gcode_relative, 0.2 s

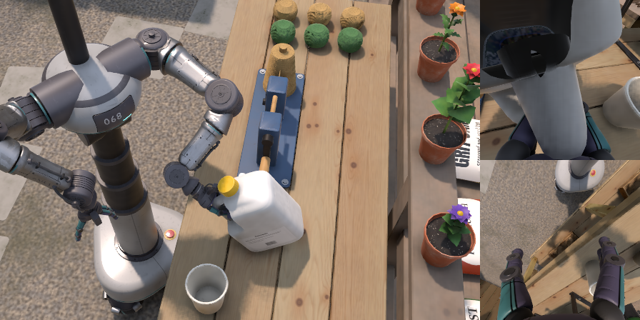R 283 -184 215, 0 0 -100, 0 100 0, 83, tips 0 -50 96, 8 49 97, -8 49 97. L 436 103 158, 76 38 -52, 44 -90 -1, 0, tips 0 -11 89, 8 13 91, -8 2 94. Camera 961 -318 1385, -43 37 -83, 64 77 1

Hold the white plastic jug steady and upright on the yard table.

T1 G91 G1 X0.0 Y-0.1 Z0.0
T2 G91 G1 X0.0 Y-0.1 Z0.0
